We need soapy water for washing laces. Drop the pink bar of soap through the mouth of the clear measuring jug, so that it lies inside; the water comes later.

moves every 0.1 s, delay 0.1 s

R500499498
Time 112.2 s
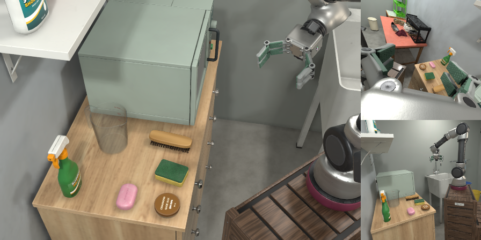C546 R564674459435534432428499569112

R495502496
R486507493501501499500
R475513489502502497500
R467518486502504496500
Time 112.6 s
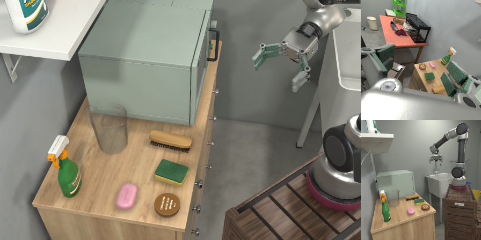C546 R561676458435534432428499569112

R461522484502506495500
R458524482503508494500
R457526480503511493500
R457527480503513492500
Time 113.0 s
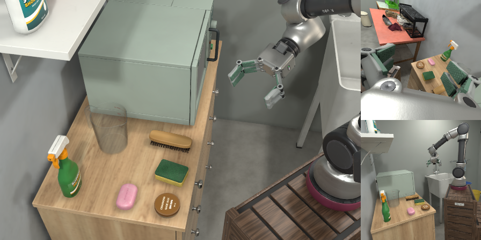C546 R543686451433542439434503575112

R459526482502514490500
R461525483502514488500
R466523484503514487500
R470521486505515488500
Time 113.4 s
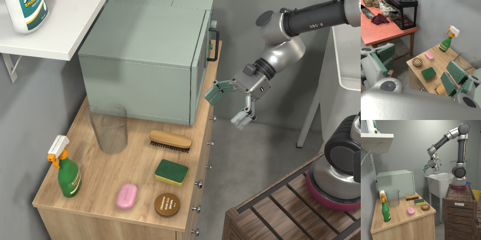C546 R526698444431555453450510586112

R474518488507515490500
R477517489509515492500
R477516490510515495500
R477516490510514497500
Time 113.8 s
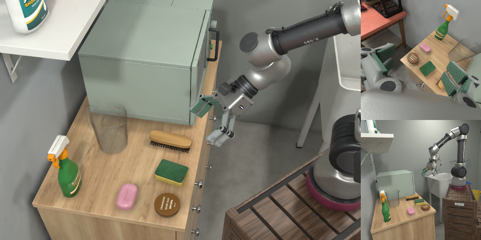C546 R515707439432568474470506595112

R474518489510512500500
R469522487510511502500
R470524488508510503500
R474520488504508503500
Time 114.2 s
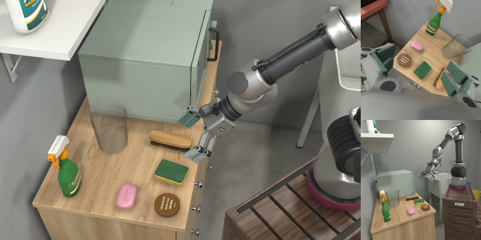C546 R503716435429571495486493599112

R478516489501507503500
R477516489500506504500
R471523488498508504500
R465530487497511505500
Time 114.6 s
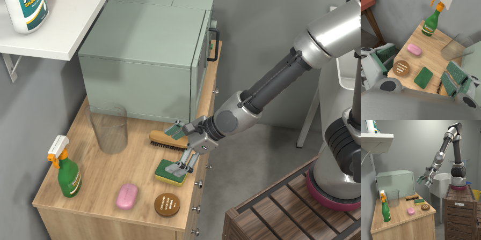C546 R492724431427568504496491599112

R462535487497512505500
R463537489496511505500
R468535493496509505500
R474531496497507505500
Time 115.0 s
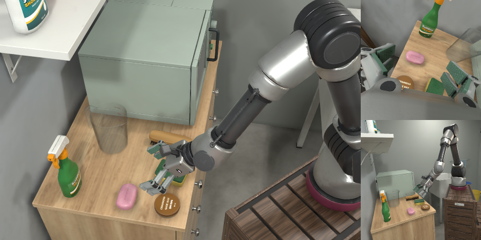C546 R478738427424565511511495599112

R481523499498506504500
R487517500499504502500
R494509500499502501500
hold
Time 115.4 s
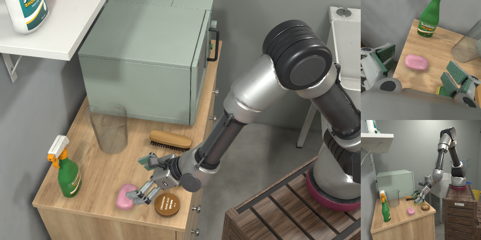C546 R470749426423561516520499598112

R501498500
hold
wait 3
R502497500
hold
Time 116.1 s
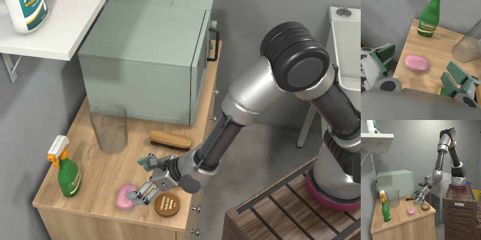C546 R469750426423561516520500598112

hold
hold
R496508500501499501500
R490518501501498501500
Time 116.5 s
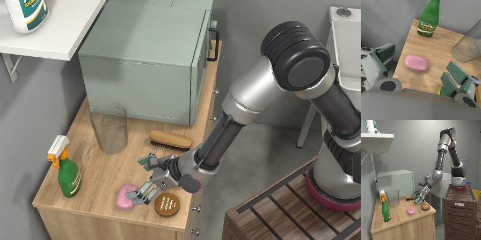C546 R469750426422561516520500598112

R486525502500497501500
R485525502499497501500
R486524502
R489520502
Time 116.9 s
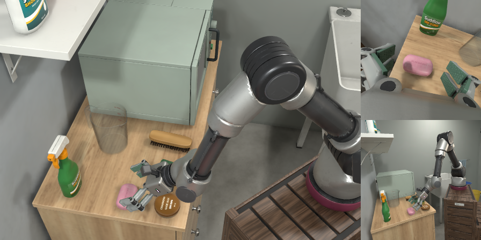C546 R463761427421560513516500599112

R492515502
R495510501
R498504500
hold
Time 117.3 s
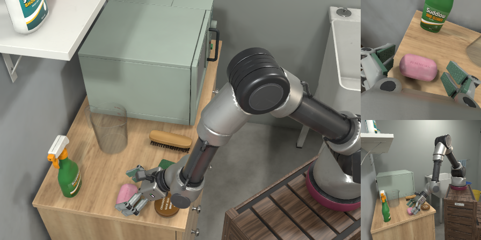C546 R459767428421560513516500599112

R501498500
R501498500501500500500
hold
hold
R501498500500500500460
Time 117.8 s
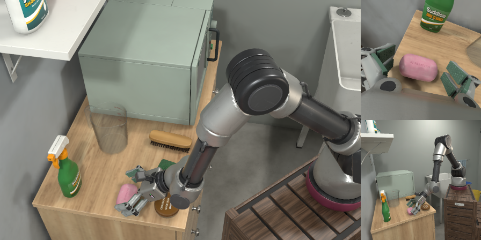C546 R459767428421560513516499599112

R501498500500500500460
R501498500500500501460
hold
R501499499500500500500
R501499499500500500460
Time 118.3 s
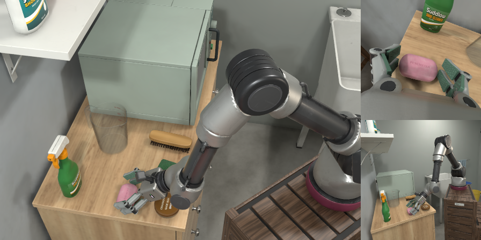C546 R459767428421560513516500599096

R501499500500500500490
R502499500500500500490
R501497500500500500490
R500487501499500501490
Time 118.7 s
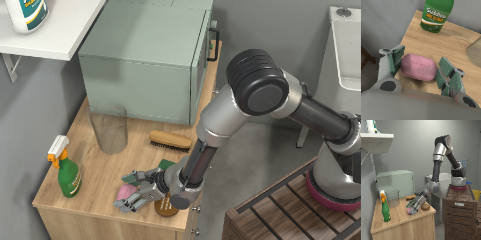C546 R459767428421560513516499599082

R498475502
R497462505498499501500
R496453509498498501500
R496448516498498502500
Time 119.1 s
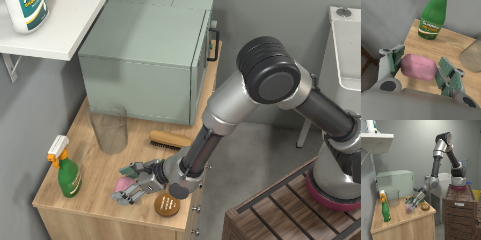C546 R458759429420559512516501599082

R497448522
R498451528
R500454533
R502458539500501500500
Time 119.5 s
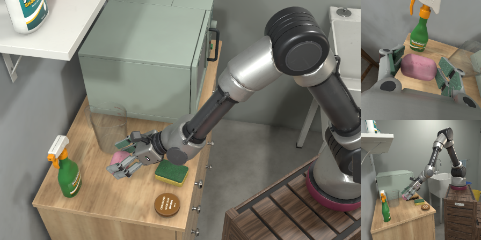C546 R456736439419558509514503599082

R504463542500502500500
R505472539501503500500
R505481533501504500500
R504490519501503500500
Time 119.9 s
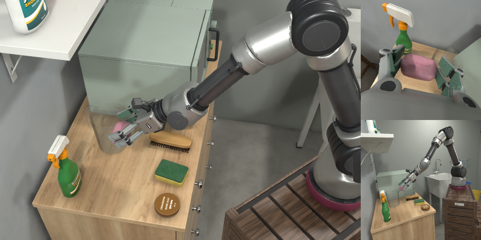C546 R457723456420559512516503599082

R502496507
hold
hold
hold
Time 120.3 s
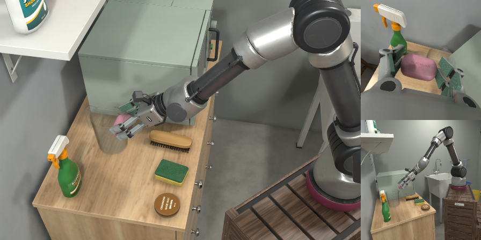C546 R458721459420559513518503598082

hold
R501498498
hold
R501498498
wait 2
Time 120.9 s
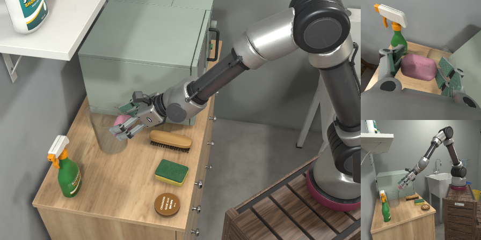C546 R458721459420559513518503598082

hold
R494498511500501499500
R486498524500502499500
R480499533500502498500
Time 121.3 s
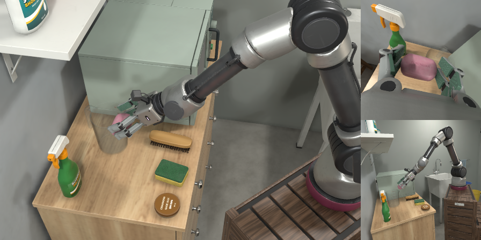C546 R457721460421559514519502598082

R479500536501502498500
R479502537501502498500
R480505535501503498500
R484509528
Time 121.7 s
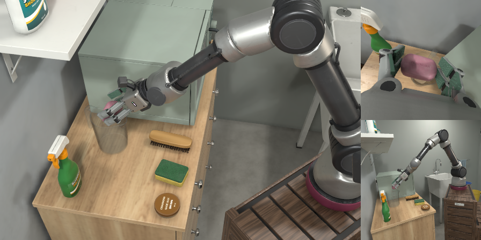C546 R446723477424562516522501598082

R489512519501502499500
R495513510
R499513505500501499500
R501507501
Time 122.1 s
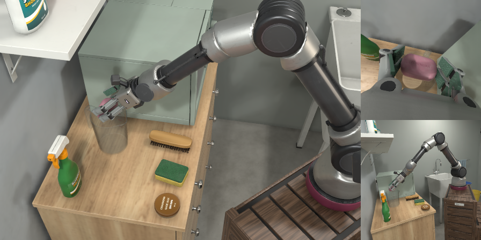C546 R442729484425563519524500597082

R501501500
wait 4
R501497500
hold
hold
hold
R501498499500500500530
hold
hold
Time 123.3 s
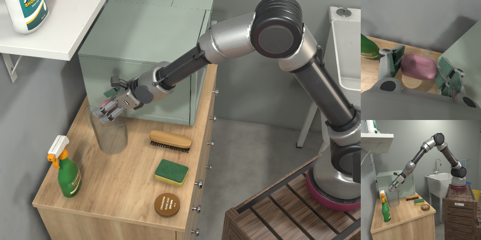C546 R442730485425564519525500597082

hold
hold
hold
hold
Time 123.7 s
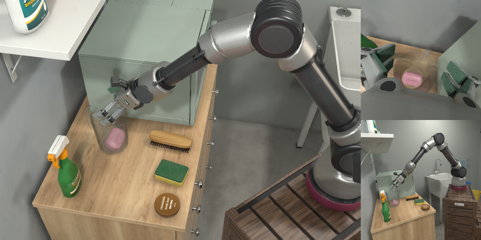C546 R442730485425564519524500597112

hold
R505492499
R511481497500500501500
R521470495
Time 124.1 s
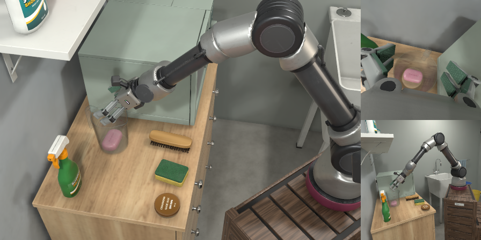C546 R443728484425564519524500597112

R531466492
R539465490
R543467489499499500500
R541473489
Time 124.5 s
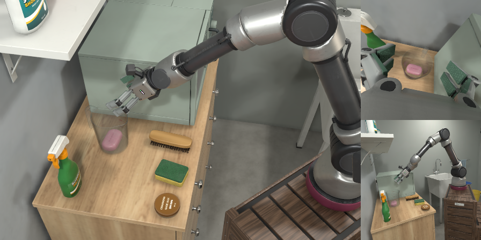C546 R456715481424563518524501597112

R536479491
R525487494
R512494497500500500500
hold
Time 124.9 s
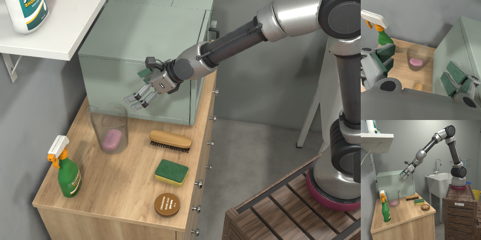C546 R468707478424563517523502597112

hold
hold
hold
hold
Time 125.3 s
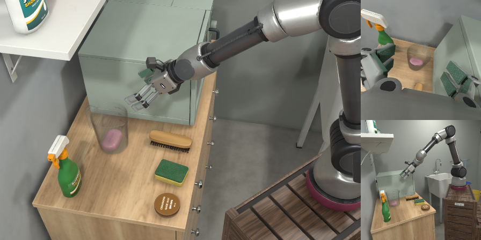C546 R468708478424563517523502597112

hold
hold
R501498499
hold
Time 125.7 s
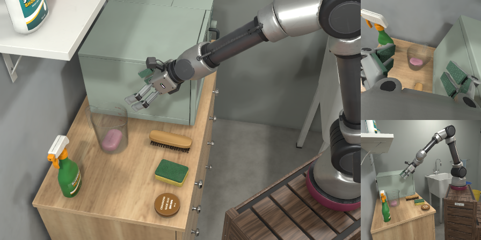C546 R468708478424563517523502597112

done
